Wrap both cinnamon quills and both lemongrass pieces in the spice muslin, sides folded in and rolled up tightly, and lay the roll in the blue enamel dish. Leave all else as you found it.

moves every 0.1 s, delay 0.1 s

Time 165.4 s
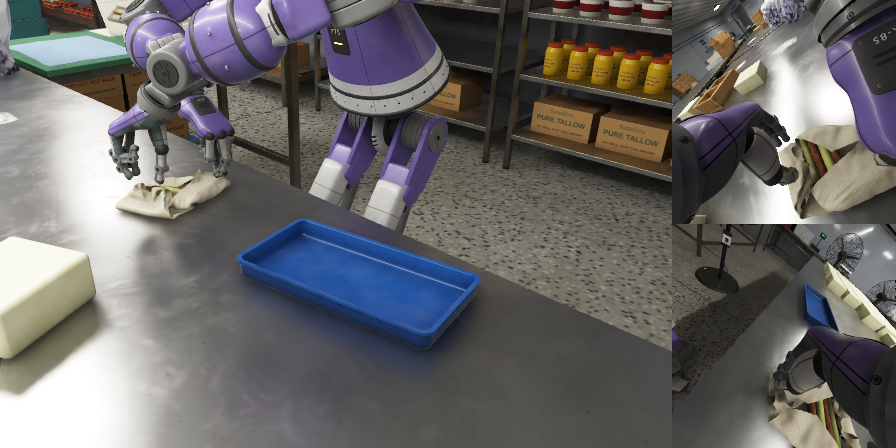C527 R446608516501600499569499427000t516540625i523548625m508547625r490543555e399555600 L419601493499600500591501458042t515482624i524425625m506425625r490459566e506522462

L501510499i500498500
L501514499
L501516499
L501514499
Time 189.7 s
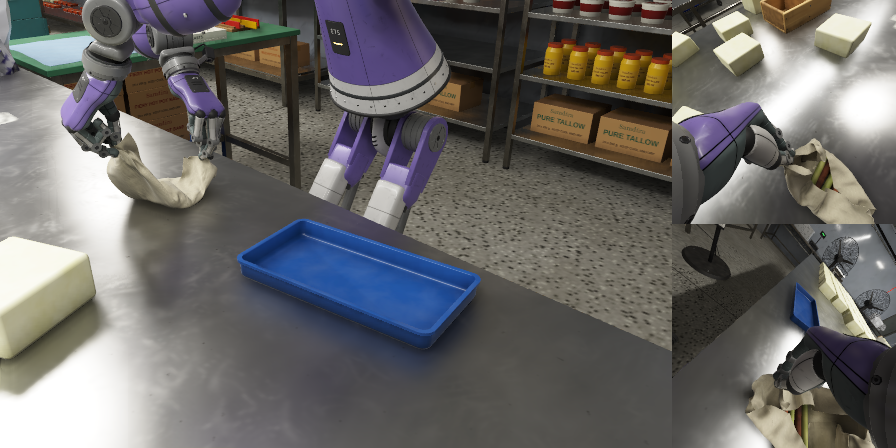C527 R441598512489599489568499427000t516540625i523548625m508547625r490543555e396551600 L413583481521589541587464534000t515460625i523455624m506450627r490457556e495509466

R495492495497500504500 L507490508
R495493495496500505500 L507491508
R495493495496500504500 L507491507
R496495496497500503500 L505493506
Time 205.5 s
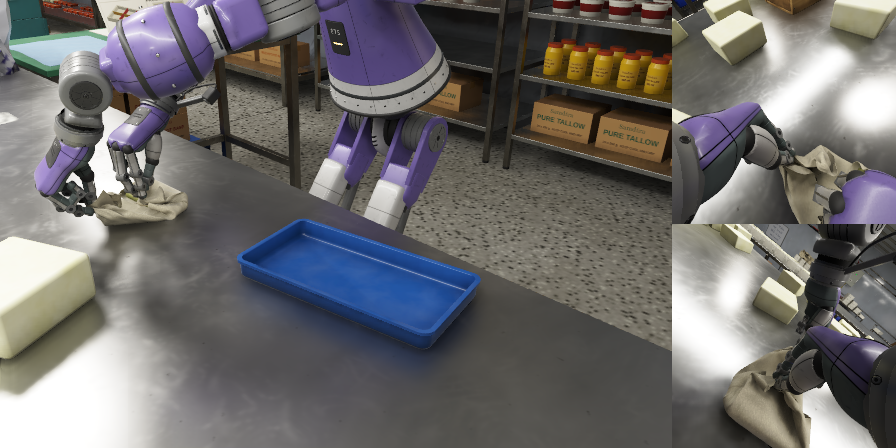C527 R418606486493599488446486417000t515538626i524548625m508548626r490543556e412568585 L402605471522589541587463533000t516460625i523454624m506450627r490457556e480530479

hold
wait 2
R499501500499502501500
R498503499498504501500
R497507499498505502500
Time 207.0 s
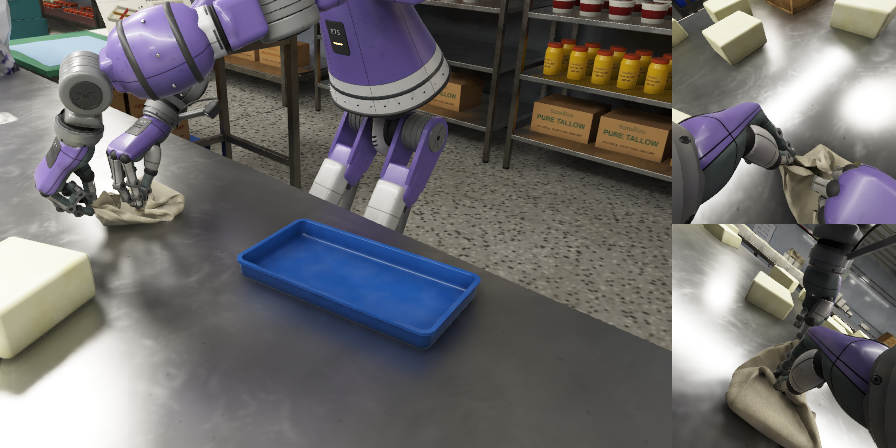C527 R416610486489598486441482422000t515538626i524548625m508548626r490543556e415570585 L402605471522589541587463533000t516460625i523454624m506450627r490457556e480530479

R498500498t500495499i501513501m500515501r500497507
R497500497t500489499i500512499m501515500r500499506
R498500497t499485501i500514500m501515500r500499506
R498499497t500492500i499508500m500507499r500500504
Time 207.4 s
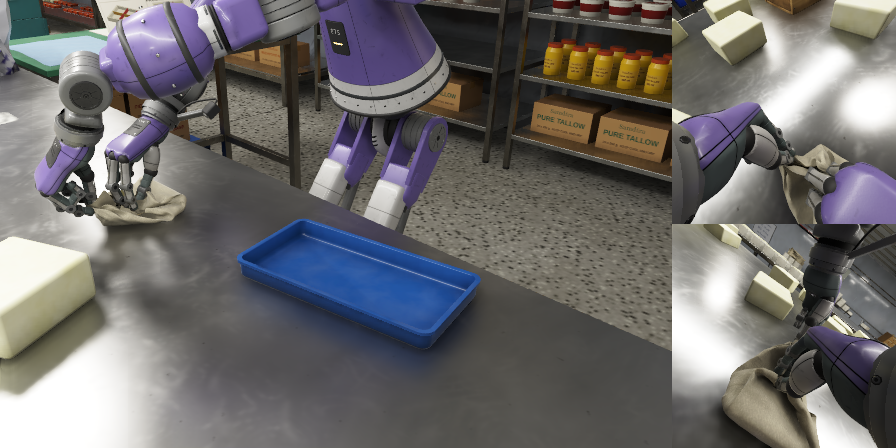C527 R415610485489598486440482422008t515536624i524558625m507559626r490540562e415570585 L402605471522589541587463533000t516460625i523454624m506450627r490457556e480530479

R498496497
R497492497
R497482500500499500500
R496474505501498500500e487489502
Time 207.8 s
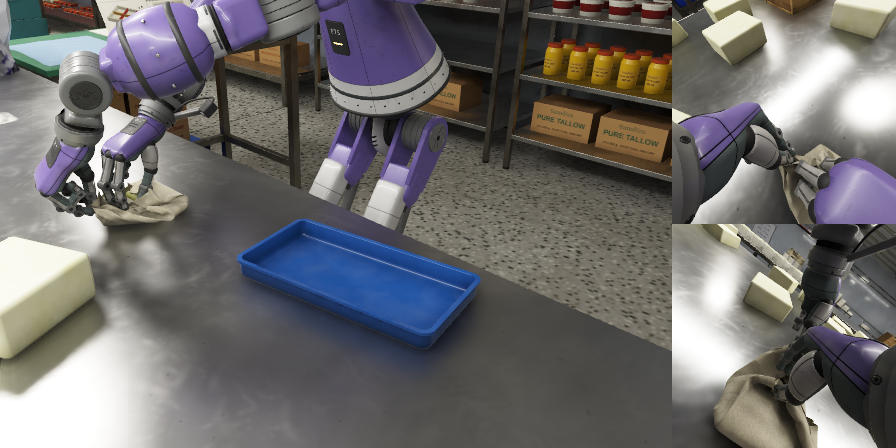C527 R414609484489598486441482422023t515528624i523566625m507566625r490540566e415570584 L402605471522589541587463533000t516460625i523454624m506450627r490457556e480530479

R493470517502494499500e480484514
R490471528503490498500e474481527
R486476541504486497500
R484482549506483497500
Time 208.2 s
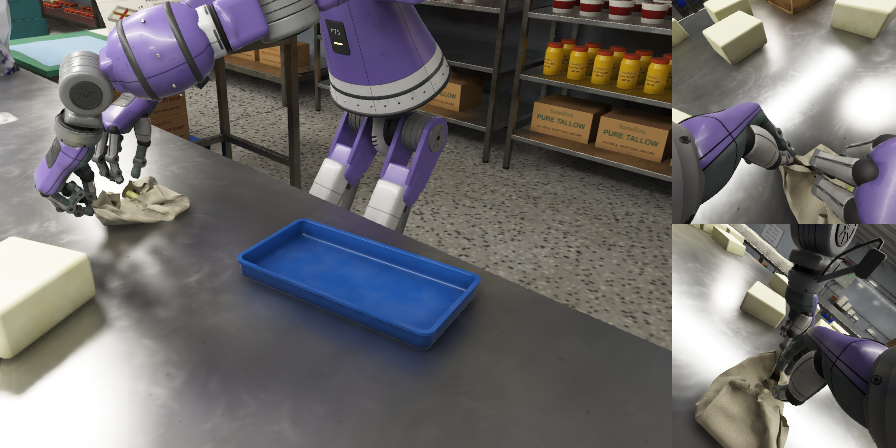C527 R412597490491599487447484417023t515528624i523566625m507566625r490540566e407564589 L402605471522589541587463533000t516460625i523454624m506450627r490457556e480530479

R481488555506481497500
R482494555506481498500
R482498555506482498500
R484500551506483498500
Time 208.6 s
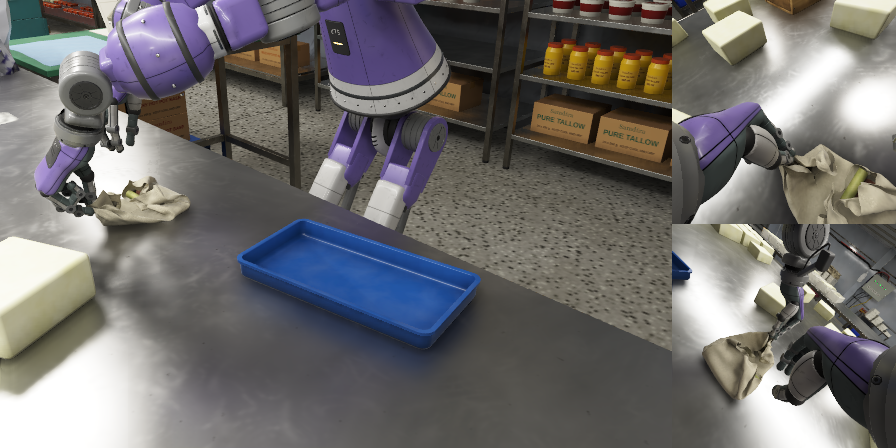C527 R404592514497600494472493404023t515528624i523566625m507566625r490541566e397551616 L402605471522589541587463533000t516460625i523454624m506450627r490457556e480530479

R487501539504487498500
R491501526503492499500
R495501513502496499500
hold
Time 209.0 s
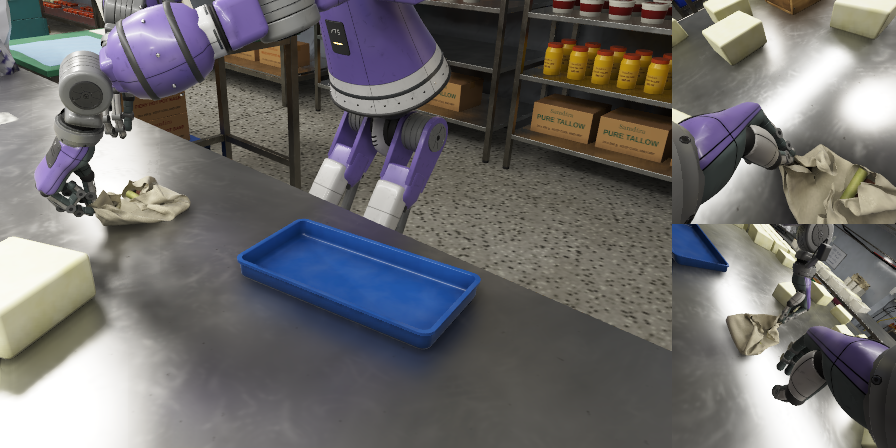C527 R400592528499600498486498401023t515528624i523566625m507566625r490541566e396544627 L402605471522589541587463533000t516460625i523454624m506450627r490457556e480530479

hold
R500500500500500500500
hold
hold
R500501492499503498500t500494500i500506500m500506500
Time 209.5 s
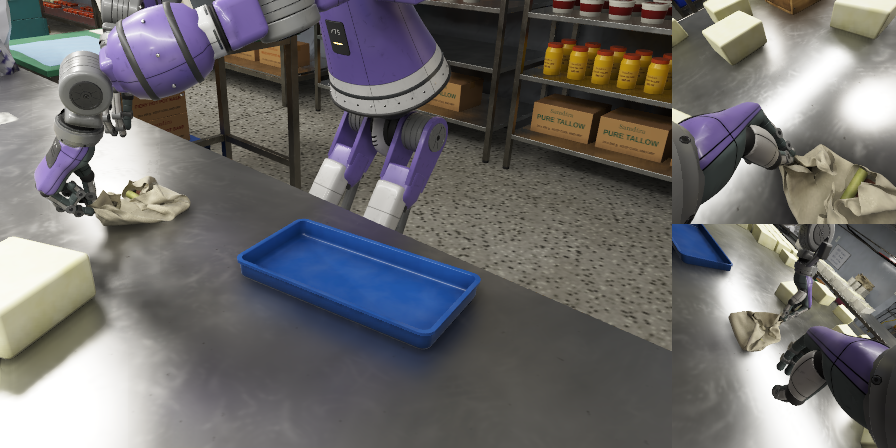C527 R400592529500600499488499401023t515528624i523566625m507566625r490541566e396544628 L402605471522589541587463533000t516460625i523454624m506450627r490457556e480530479

R501502482497506496500t500493500i500507500m500507500
R503504468494511494500e501515477
R504505457492516492500e503521469
R505506449491519490500
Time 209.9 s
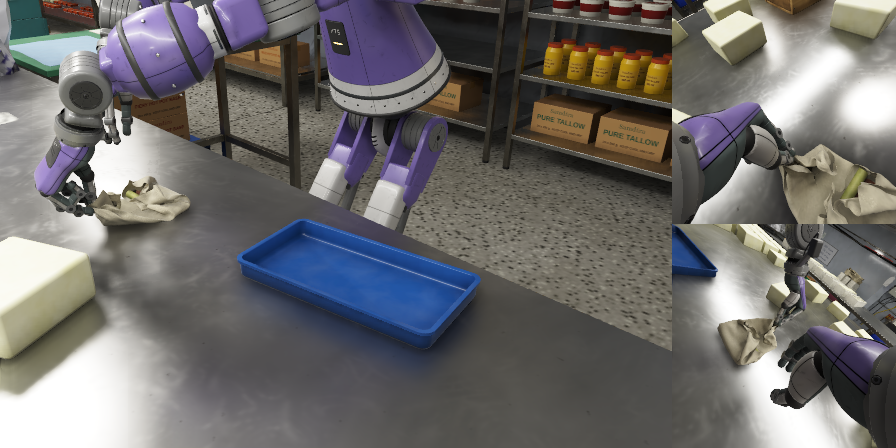C527 R401593519506600493477495403036t515521624i523572626m507573625r490541566e396547623 L402605471522589541587463533000t516460625i523454624m506450627r490457556e480530479

R506507447490520489500
R507510448489519489500
R507513453490518491500
R506512465492513493500
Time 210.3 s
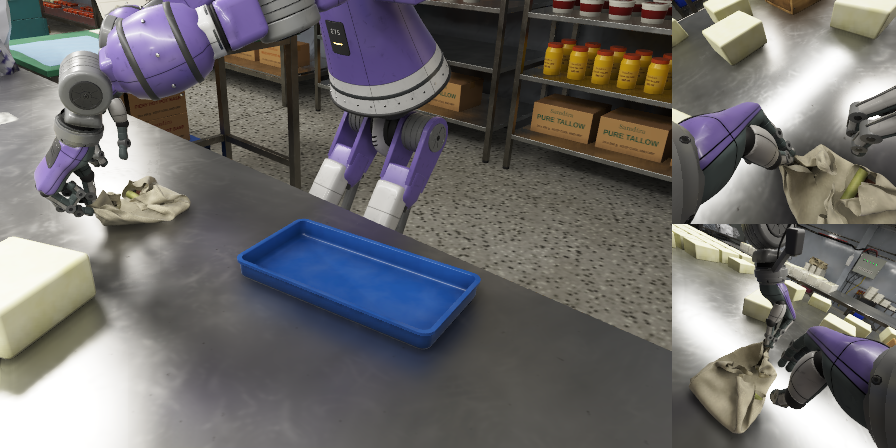C527 R403596498517596477451488414037t515521624i523573626m507573625r490541566e401558607 L402605471522589541587463533000t516460625i523454624m506450627r490457556e480530479

R505509477494509496500
R502505489
R501503496499502500500
hold
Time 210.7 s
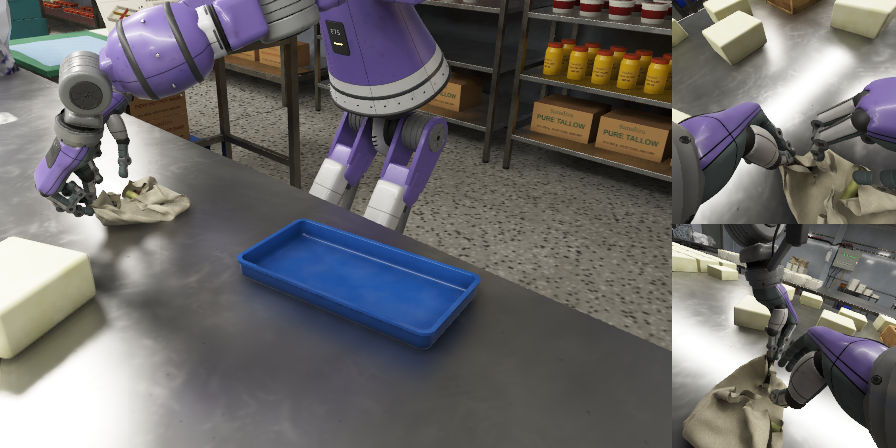C527 R405600489519593469441486421037t515521624i523573626m507573625r490541566e407566599 L402605471522589541587463533000t516460625i523454624m506450627r490457556e480530479

hold
hold
R500502500
R499506500
R500511500
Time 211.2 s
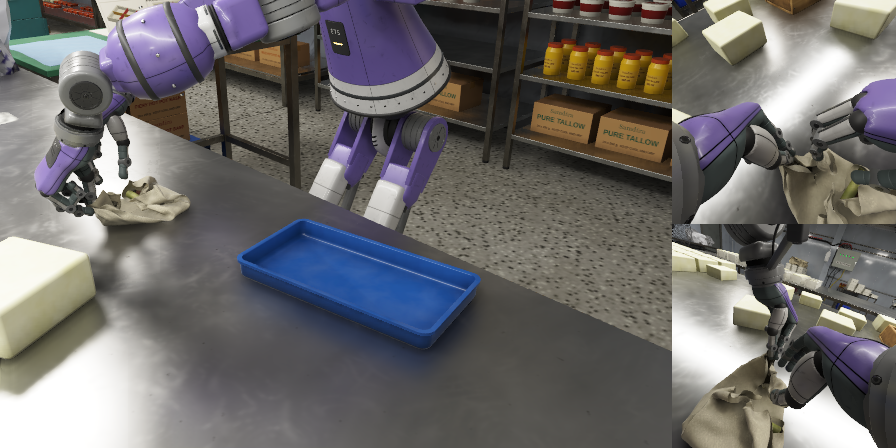C527 R405600489519593469441486421037t515521624i523573626m507573625r490541566e407566599 L402605471522589541587463533000t516460625i523454624m506450627r490457556e480530479

R500515499
R500517499
R500516499
R500513499
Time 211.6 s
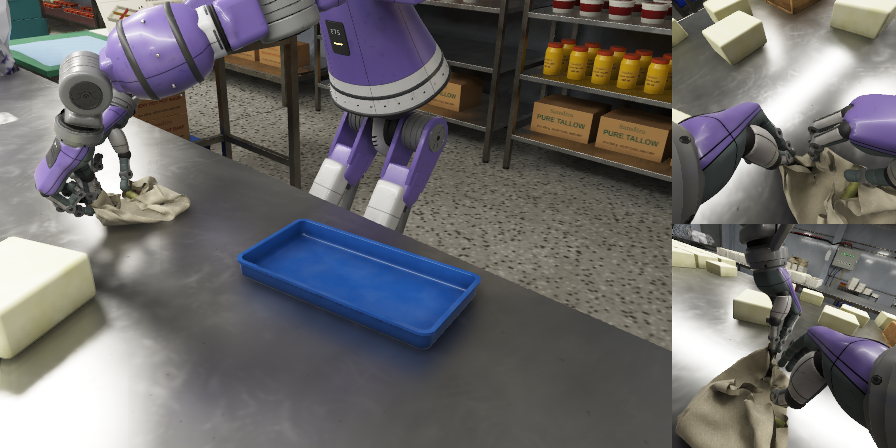C527 R405606489519593469441486421037t515521624i523573626m507573625r490541566e408568599 L402605471522589541587463533000t516460625i523454624m506450627r490457556e480530479

R500508499
R500504500
hold
hold
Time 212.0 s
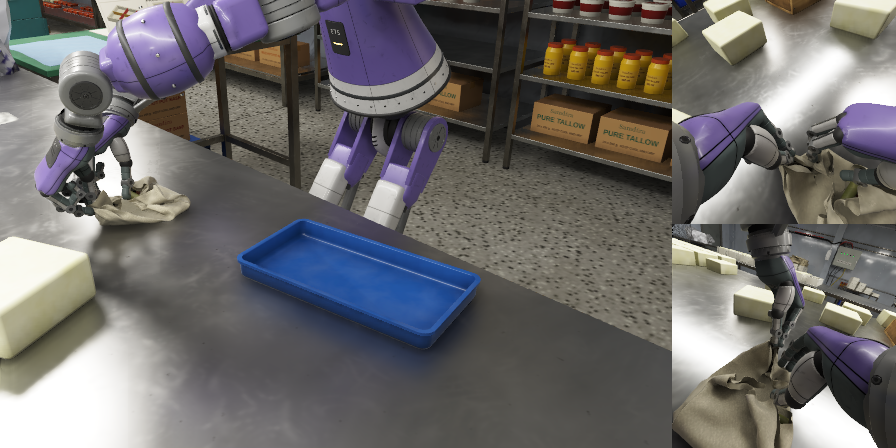C527 R405609488519593469441486421037t515521624i523573626m507573625r490541566e410569598 L402605471522589541587463533000t516460625i523454624m506450627r490457556e480530479

hold
R499500499t500505500i500495500m500496500
R498500498
R498500497i500495500m500496500
R498500497t500504500i500494500m500496500
Ri500495500m500496500
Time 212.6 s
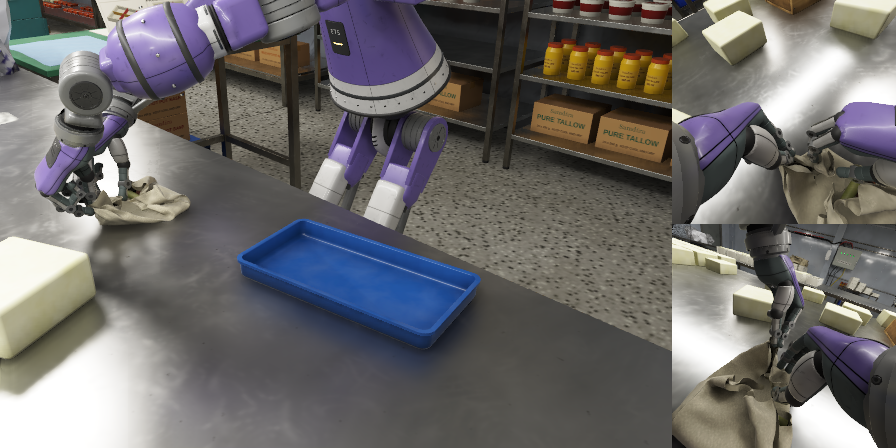C527 R404609488519593469441486421028t515525624i523568626m507570625r490541566e410569598 L402605471522589541587463533000t516460625i523454624m506450627r490457556e480530479

R498499498t500503500i500494500m500496500
R498500498t500503500i500494500m500496500
R498500497t500503500i500494500m500496500
R499501497t500504500i500494499m500496500e498497498
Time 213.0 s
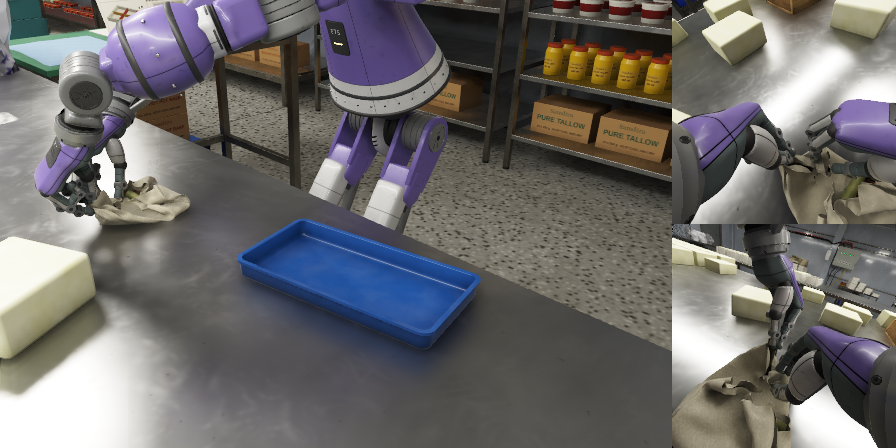C527 R404609487519593469441485421019t515529624i523561626m507565625r490541566e409568597 L402605471522589541587463533000t516460625i523454624m506450627r490457556e480530479

R498501498i500494499m500495500
R498501498t500504500i500495500m500495500
R499501498t500504500i500496500m500495500 L500500500
Rt500504500i500496500m500495500
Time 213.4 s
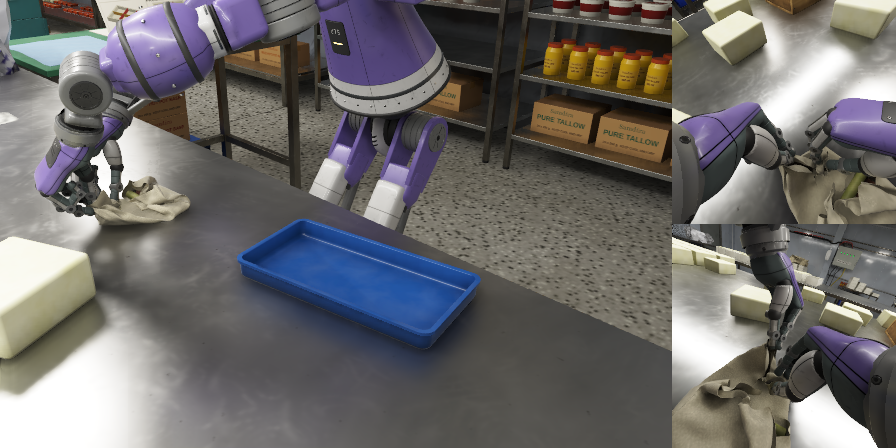C527 R403610486519593469440486421009t515533624i523554625m507559625r490541566e409568596 L402605471522589541587463533000t516460625i523454624m506450627r490457556e480530479

Rt499504500i500495499m500495500
Rt499504500m500495500
Rt500504500i500496499m500495500
Rt500505500m500495500
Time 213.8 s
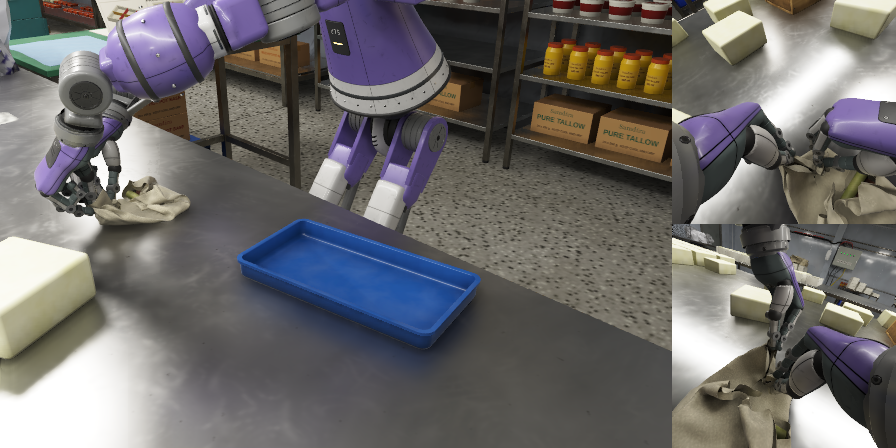C527 R403610486519593469441486421000t515537624i524549625m507553625r490541566e409568596 L402605471522589541587463533000t516460625i523454624m506450627r490457556e480530479

Rt500506500m500495500
Rt500507500
Rt501506499i499500500m499497498
Rt501513496i498496499m499493496r500500499
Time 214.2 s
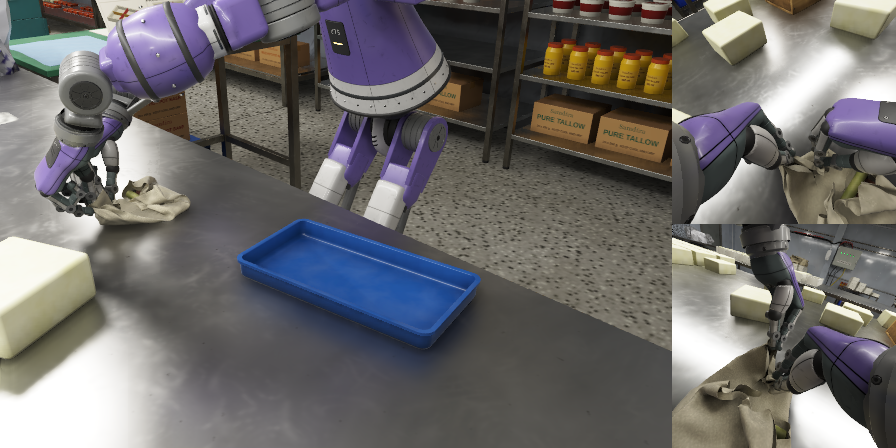C527 R403610486519593469441486421000t515538626i524548625m507551627r490541566e409568596 L402605471522589541587463533000t516460625i523454624m506450627r490457556e480530479

Rt502519492i497493497m498489494r500500497
Rt503523490i497490496m498487493
Rr500500497
Rt503523491r500500497
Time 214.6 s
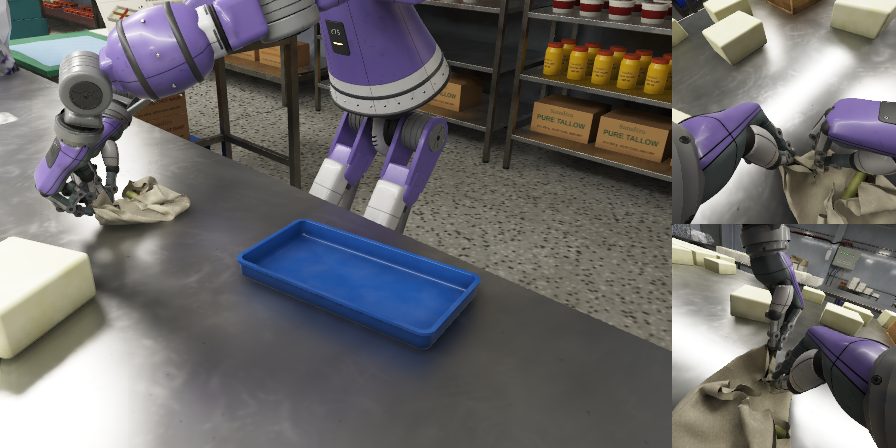C527 R403610486519593469441486421000t515542624i524549625m504547625r490541563e409568596 L402605471522589541587463533000t516460625i523454624m506450627r490457556e480530479

Rt502520492
Rr500500497
Rr500501497
R499500500m501494497
R498497499r500501498
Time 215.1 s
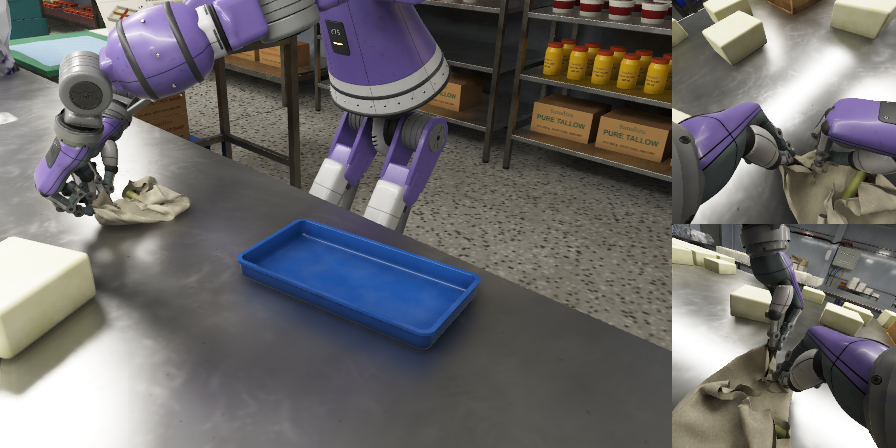C527 R403610486519593469441486421000t515548622i524548625m504544623r490541559e409568596 L402605471522589541587463533000t516460625i523454624m506450627r490457556e480530479

R496494499r500501498
R492489497501499498500
R488487495504497496500r500501499
R484489493508494493500
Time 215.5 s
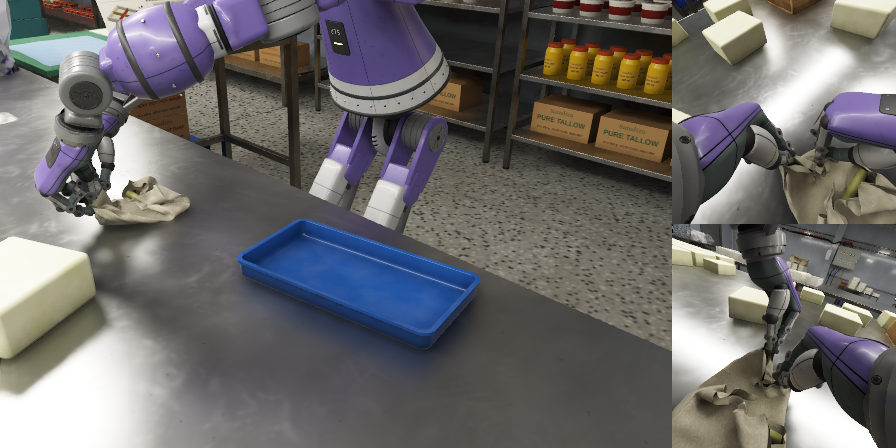C527 R401607485520593469441486421000t515548622i524548625m504544624r490542556e408566595 L402605471522589541587463533000t516460625i523454624m506450627r490457556e480530479

R483492492511491490500
R484494493511491490500t501499501i499500500m502504501r500500501
R489496495509493492500r500499504
R495498498t500499501i499500500r500498505
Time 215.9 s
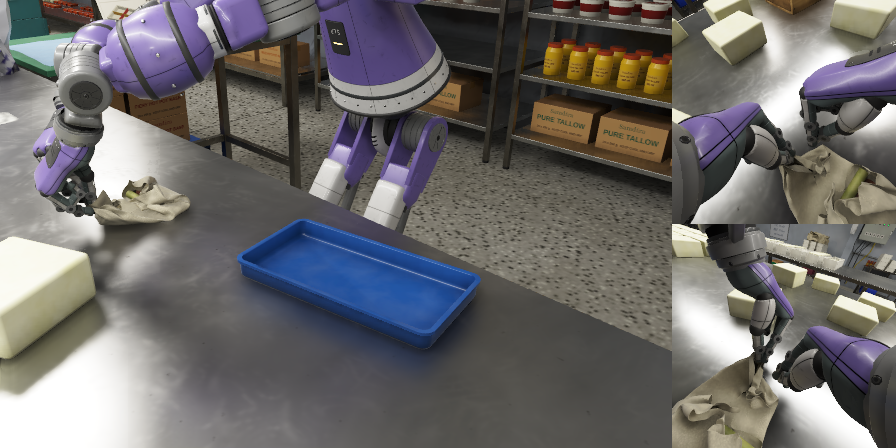C527 R395604483533593484449504414000t515548623i524549625m505545624r490543556e402557586 L402605471522589541587463533000t516460625i523454624m506450627r490457556e480530479

Rt499496500i499499499m500504501
Rt498495501i500499500m500504502r500499504
Rt498495500
Rt498497500m500504502
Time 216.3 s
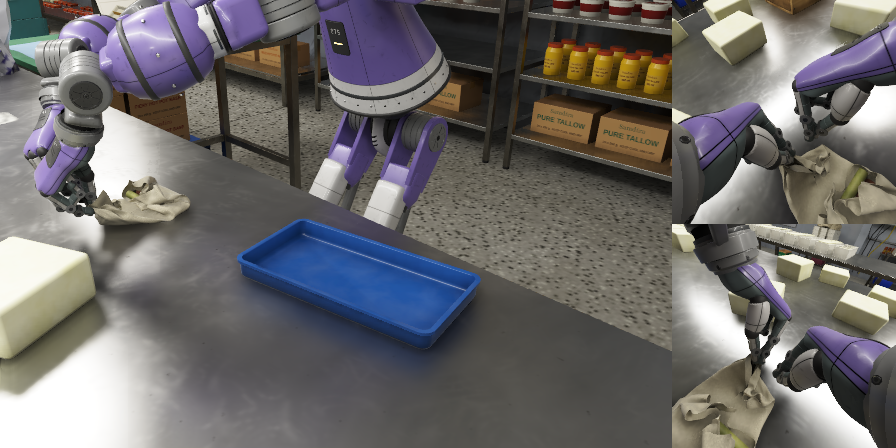C527 R394603483537592489452509413000t516547623i525551626m505546623r490541561e402555583 L402605471522589541587463533000t516460625i523454624m506450627r490457556e480530479

Rt498496500m499504502r500500501
Rt499498500
Ri501502501r500500499
R502500500500501501500t499493501i502507502m499508503r500500499
R504499502500503502500t499484502i502511502m499515503r500500501
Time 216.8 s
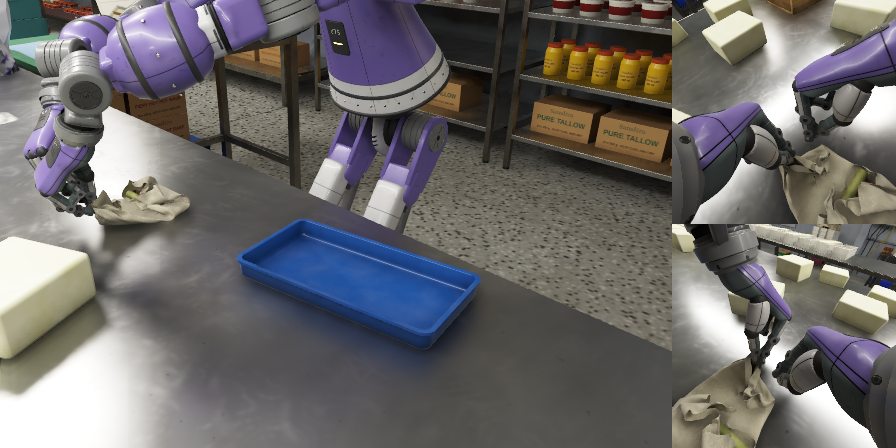C527 R394603482537592489452509413000t515547622i525551626m505546624r490541563e402555583 L402605471522589541587463533000t516460625i523454624m506450627r490457556e480530479

R508499504501506505500t499478502i500515501m499518503r500500503
R511499505501509507500i500513500m500516501
R514499505501510508500i498504498m501509500
R514499506501511508500i499504498m502504499
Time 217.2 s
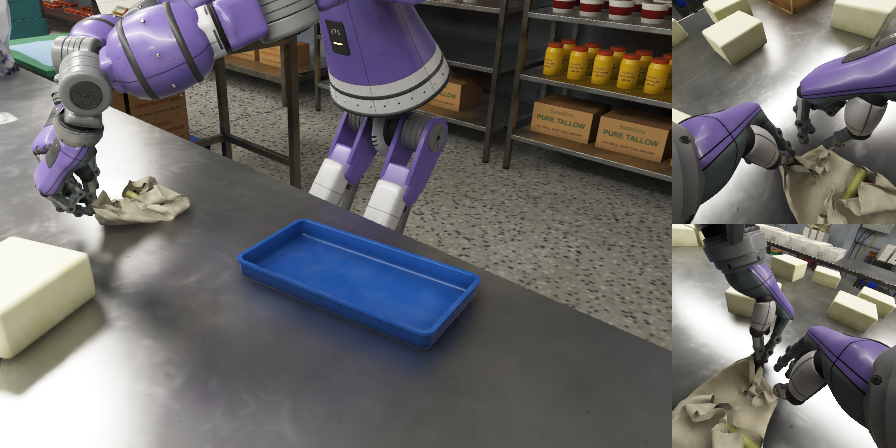C527 R397603484530594487444507417022t515528624i526565628m504564627r490541565e402556585 L402605471522589541587463533000t516460625i523454624m506450627r490457556e480530479

R513499506500510507500
R511501505500508506500i499502499
R509504504500504504500t500501501
R508506503500502502500
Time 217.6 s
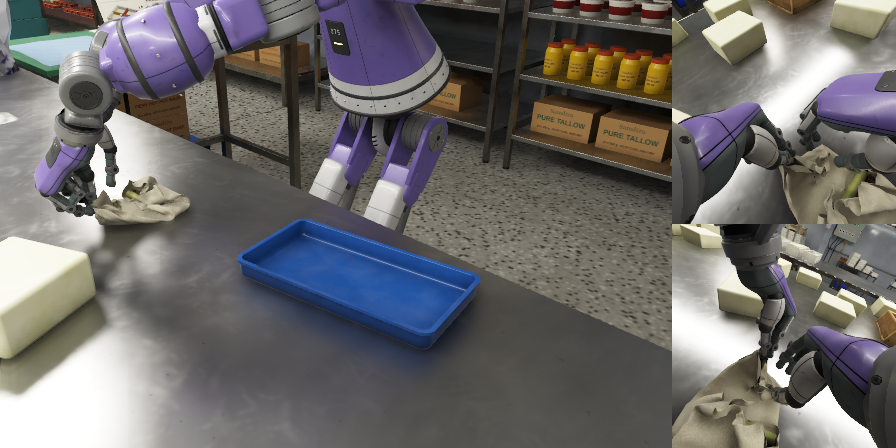C527 R401603486518597484433500426029t515525624i525568626m505568626r490541566e404560588 L402605471522589541587463533000t516460625i523454624m506450627r490457556e480530479

R506509502m501499500e501502501
R504512502t500501500
R501515501
R501516501
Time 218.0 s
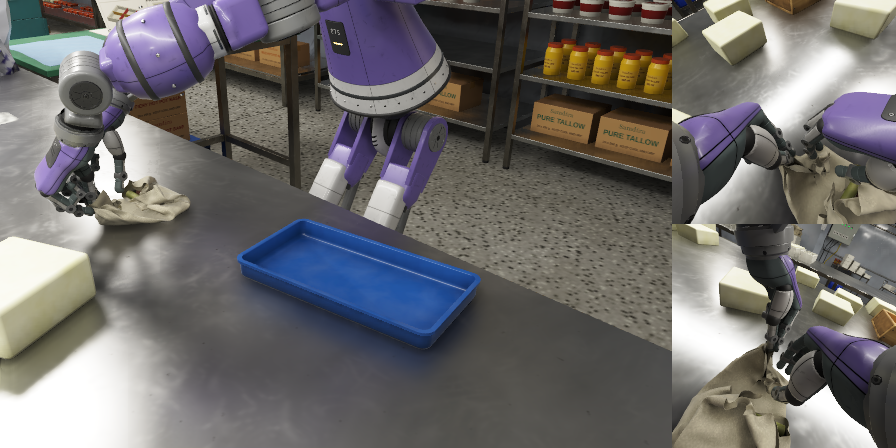C527 R404607487516597484432499427027t515526624i524568625m506568626r490541566e405562589 L402605471522589541587463533000t516460625i523454624m506450627r490457556e480530479

R501513500
R500510500
hold
R500502500
